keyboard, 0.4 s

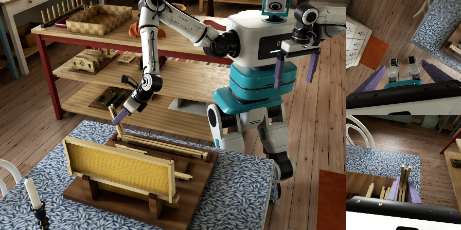R -248 783 1155, -60 76 23, 36 0 93, 24. L 437 625 1144, 0 100 0, -95 0 -31, 128. Base. Camera 909, -2 55 83, 100 3 0

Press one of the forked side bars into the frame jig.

R> a4 f6 w8 e1 x22
